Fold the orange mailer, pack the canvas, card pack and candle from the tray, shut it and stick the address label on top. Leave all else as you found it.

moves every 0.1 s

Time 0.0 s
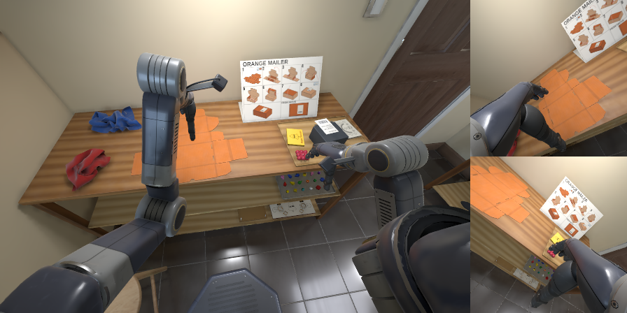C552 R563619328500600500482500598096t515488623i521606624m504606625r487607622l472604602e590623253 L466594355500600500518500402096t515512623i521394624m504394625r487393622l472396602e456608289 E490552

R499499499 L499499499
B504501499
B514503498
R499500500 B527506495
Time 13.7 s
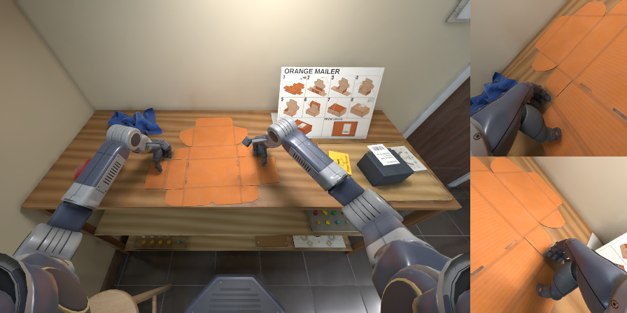C551 R525650368504599487474514596061t515509624i521585625m504585625r488586622l473588610e581608292 L428649363498599487485487402062t515492624i521414625m504415625r488414622l473412609e399610272 E500550

R497501490 L509502491
R503500491 L508502491
R508500488 L509502489
R511500484499501500500 L512502485e499503494
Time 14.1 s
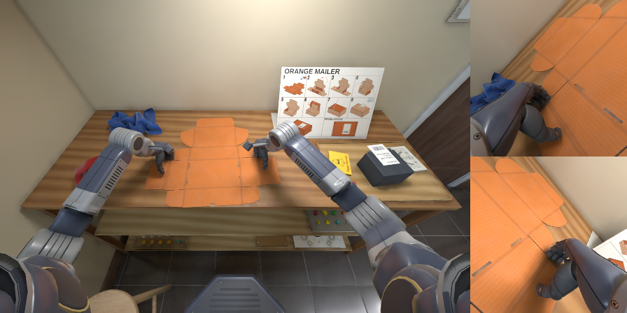C551 R526650365504599487474514596062t515509624i521586625m504585625r488586622l473588610e582611289 L430649360498599488485487402063t515492624i521413626m504415625r488414622l473412609e400612269 E500550

R515500478i500499500 L515502480498502500500
R518500474500501500500e514510477 L518502476i501503500
R519501471500501500500i500498500e514511474 L520502474499502500500
R520500470499502500500e511512471 L522502472499502500500
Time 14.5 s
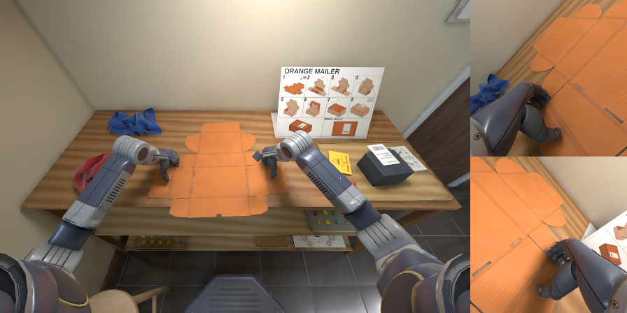C551 R533650355503599487475513596062t515509624i521586625m504585625r488586622l473588610e588615279 L437649352498599488483487402062t515492624i521414626m504415625r488414622l473412609e400615264 E500550

R521500469499502500500e508513469 L522502472498502501500i500503500
R521500469e507512468 L521502473498502501500
R520500471499501500500e505511469 L520502474498502500500
R518500473i500499501e502510471 L519502475498502500500
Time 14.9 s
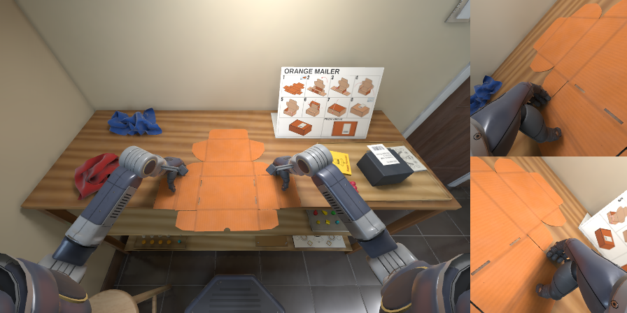C551 R541650342503599487478514597061t515509624i521585625m504585625r488586622l473588610e590621264 L445649341497599487481487403062t515492624i521415625m504415625r488414622l473412609e403619258 E500550

R515500477500501499500e500508475 L517502479499502500500
R512501481500501499500 L514502482i501502500
R508501487499501500500 L510502487
R505501492 L507502491498501500500
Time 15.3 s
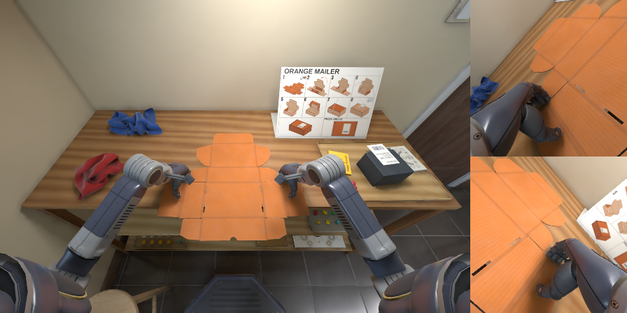C551 R547649334502599487480513597062t515509624i521585626m504585625r488586622l473588610e590624254 L451649334497599488480487403061t515492624i520416625m504415625r488414622l473412609e405622255 E500550

R503501496 Li502501500
hold
hold
R500499500i501498499 L501499498
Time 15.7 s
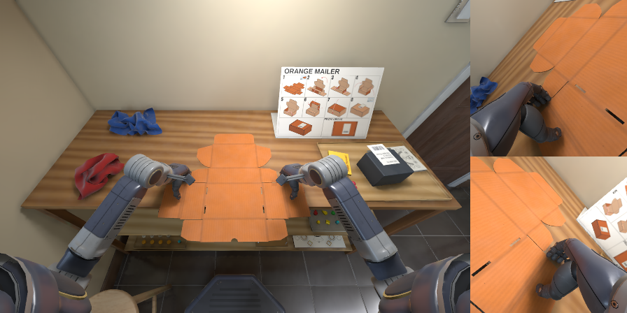C551 R547649333502599487480514597061t515509624i521585626m504585625r488586622l473588610e590624253 L451649334497599487479487403061t515492624i521416625m504415625r488414622l473412609e405622255 E500550

R501486505 L498488500i501500500
R500473512499501500500 L497475500500500500500
R494469524497505500500i500501500 L509475491504500499500i499499500
R487473534494510500500e503470561 L524484479508501498500
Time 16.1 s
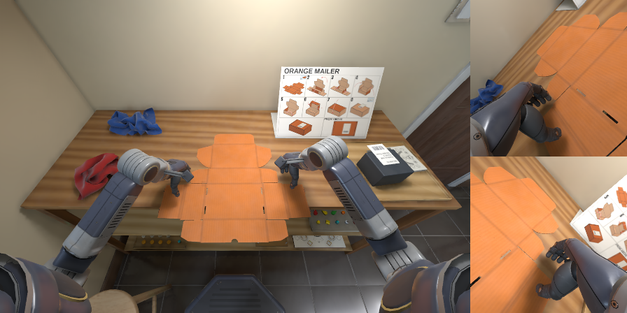C551 R546639341502598483485518597061t515509624i522584625m504585625r488586622l473588610e593619265 L454641331498600491479490403061t515492624i522416625m504415625r488414622l473412609e404621257 E500550

R482477539492513500500 L533492471510501498500i499499500e515514477
R481480541492515500500i499501500 L537496468510501498500e516514474
R480482541493515500500 L539498467510502498500e513510474
R479484542493515500500 L540498468510502497500e505504480
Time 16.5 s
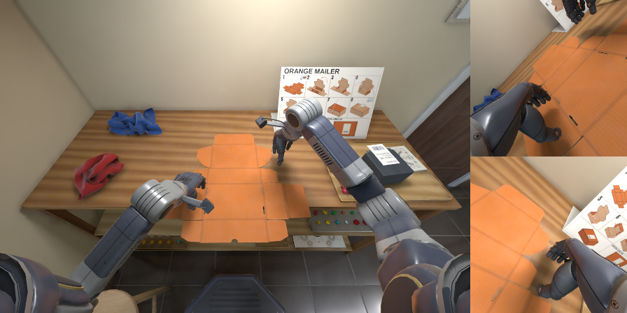C551 R539632356498596472503529596061t515509624i521585625m504585625r488586622l473588610e587605291 L468640320501600504477504403062t515492624i521415625m504415625r488414622l473412609e410626245 E500550

R479487543492514500500 L539499468510502497500
R480491544493513500500 L537501469510501498500
R482502541496510500500 L533504472509501498500e491494513
R486515537498506500500 L529507475507502498500e490492523
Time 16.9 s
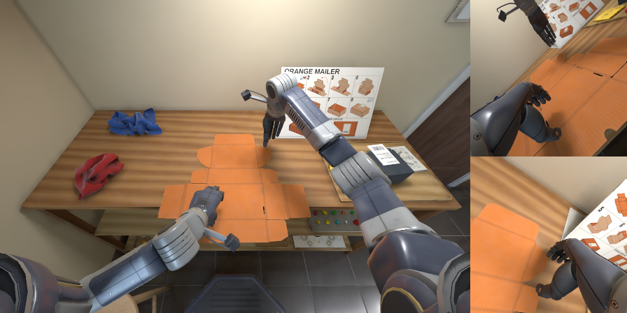C551 R528629377491592462522539589061t515509624i521585625m504585625r488586622l473588610e571591307 L486640307505598521476521405062t515492624i521415625m504415625r488414622l473412609e408625245 E500550

R490525531 L518516484504501499500e489490524
R494530523 L508522493502500499500e488489520
R498532512 L502519497e490491514
R501530503 L500512498e494493509
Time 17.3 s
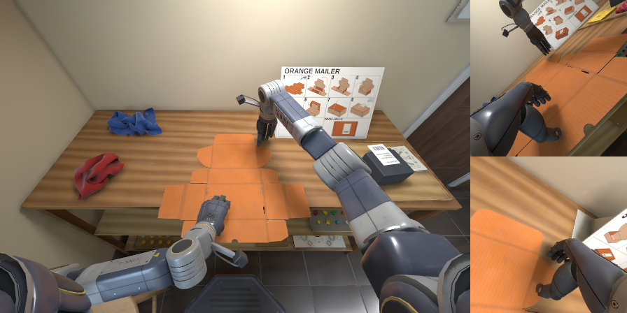C551 R526642385490592461523540589061t515509624i521585625m504585625r488586622l473588610e561588311 L489648304506597524476524406062t515492625i521415625m504415625r488414622l473412609e404620254 E500550

R502519498 L500508499e496496505
R502507498 L501507499
hold
R501500497 L500502499
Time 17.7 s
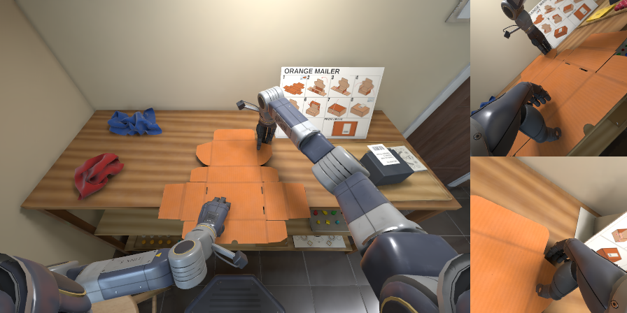C551 R526645385490592462523539589061t515509624i521585625m504585625r488586622l473588610e560590310 L489650304506597523476524406062t515492624i521415625m504415625r488414622l473412609e402619255 E500550

R501501487502499499500
R501502477503498499500
R501502481502498500500
R501500493501499500500
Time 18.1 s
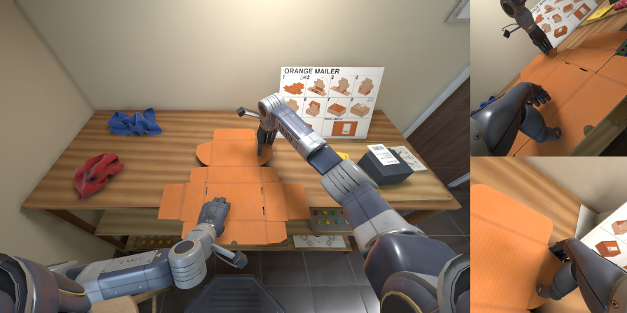C551 R526646379492593465521536591062t515509624i521585625m504585625r488586622l473588610e566596306 L489650304506597523476524406061t515492625i521415625m504415625r488414622l473412609e402619255 E500550

R500500499
hold
hold
hold
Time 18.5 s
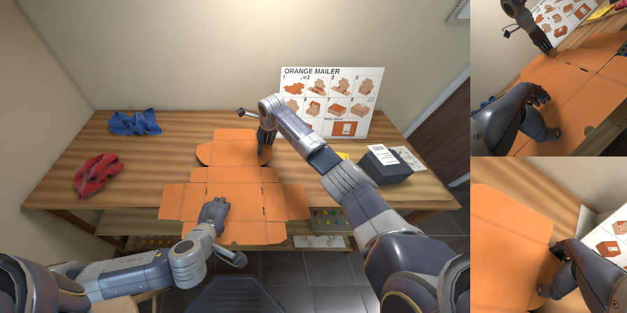C551 R526646379492593465521536591061t515509624i521585625m504585625r488586622l473588610e567596306 L489650304506597523476524406062t515492625i521415625m504415625r488414622l473412609e402619255 E500550

R500498499 L498486498500501500500
R500497499 L493474499499503501500
R500497498 L477477508497508503500
R500497498 L461487517495514504500e453455496
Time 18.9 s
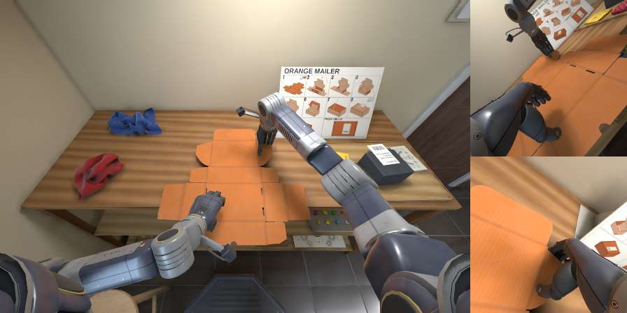C551 R526646378492593465521536591062t515509624i521585625m504585625r488586622l473588610e566596306 L482642306505598519467520408062t515492625i521415625m504415625r488414622l473412609e397616256 E500550

L452493522494517504500e448443486
L451496524494517503500e455436487
L453498523494516503500e464434494
L456498521494516503500e473425506
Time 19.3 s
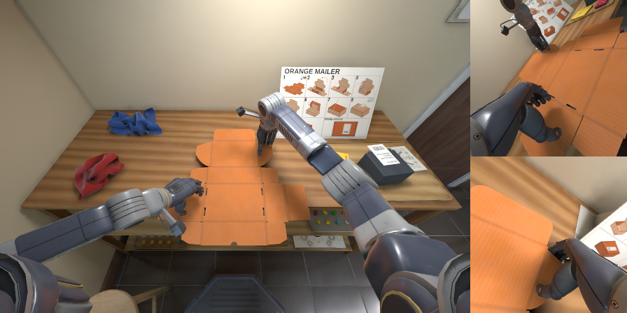C551 R526645378492593465521536591062t515509624i521585625m504585625r488586622l473588610e567596306 L464641315503599511446511416062t515492625i521415625m504415625r488414622l473412609e378589251 E500550

L460499520494515503500e483419518
L465500518496513503500
Re499499501 L469501516497511502500e501446518
R501499499 L474505514497509502500e502477509
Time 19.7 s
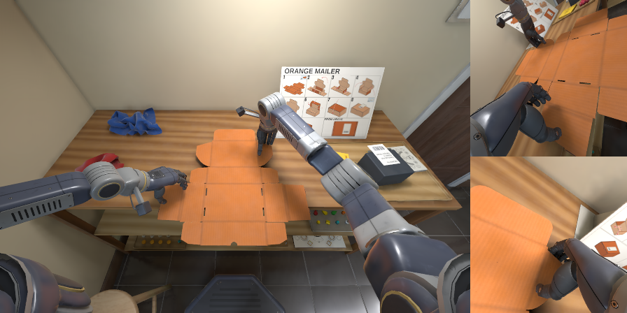C551 R526645378492593465521536591061t515509624i521585625m504585625r488586622l473588610e567596305 L446642324500600503429502430062t515492625i521415625m504415625r488414622l473412609e374558258 E500550

L483516509498506501500e501506505
Re498499501 L492525503498503501500e501519505
L497524499e502518506
R501496497501499500500 L500519498500501500500e502513505
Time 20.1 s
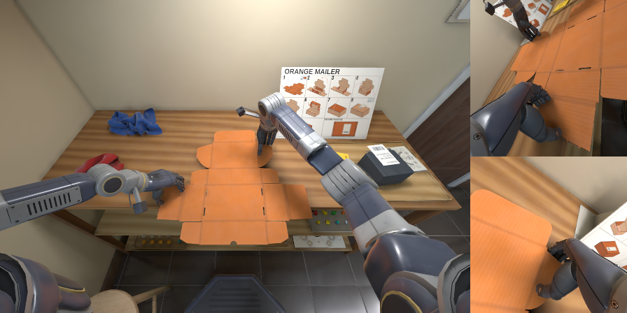C551 R526646378492593465521536591062t515509624i521586625m504585625r488586622l473588610e567596306 L443650327499600501426501433061t515493624i521417625m504415625r488414622l473412609e375563260 E500550

R501484491503498500500 L501516498
R501472486504497499500 L499521497i500498500
R501467482505496499500e519500495 L498522497t500497501i500496501
R500465478506495499500i500496500 Lt501495501
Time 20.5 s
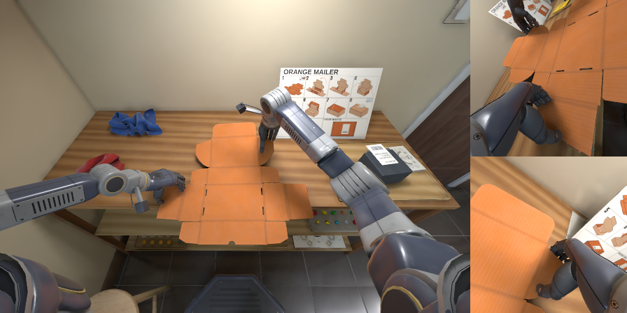C551 R527633373495596472516528594063t515509624i521589625m504585625r488586622l473588610e572597305 L443651328499600502426501433062t514496624i521420625m504417625r488414622l473412609e374564263 E500550

R500462471506494499500i500495501 Lt502494501i501493501m500497501
R500460465507493499500i500494501 Lt502493501i501492501m500497501
R500463459507493499500i501493501 Lt502492501i501490501m500496501
R500467455507492499500i501492500e519504488 Lt502491501
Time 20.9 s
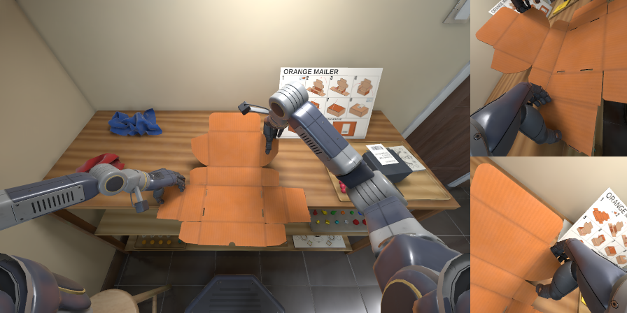C551 R527617358498599484508516598062t515509624i521586626m504585625r488586622l473588610e580599300 L443650329499600502426501433062t514495624i521419625m504416625r488414622l473412609e374564263 E500550

R501473452507491500500i501493500e519505486 Lt503490500i501489500m499496501
R502480451506489500500e518509483 Li501488500m499496501
R503489455503486502500e517512479 Lt503490500
R505497460501483503500e523508475 Li501488501
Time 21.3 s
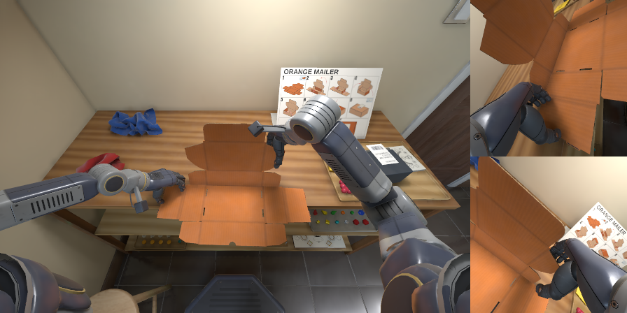C551 R529609337498600492489508599060t515509624i522583625m504585625r488586622l473588610e589603293 L442650328499600502426501433063t514493624i521417625m504414625r488414622l473412609e374564263 E500550

R506502464500482503500i500498500e525506473 Lt503490501
R506505467499482503500i499498500e519511470 Li501488500
R505508471498483504500i499499500e512516468 Lt504490501m499499501
R505512474497483504500 Lt504490501i501487500
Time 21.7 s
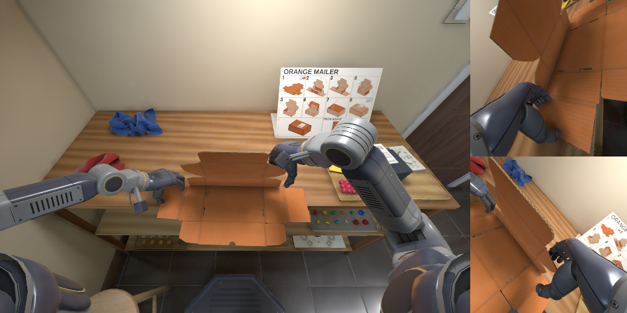C551 R532611322495599491463506593060t515509624i521583625m504585625r488586622l473588610e597608279 L442650328499600502426501433063t514493624i521417626m504413625r488414622l473412609e374564263 E500550

R505515476497483503500 Li501487500
R505517479497483503500i500500501 Lm499500501
R504520481497482503500 Lt504489501i501486499
R504523482497482503500i500501500 Lt505489501
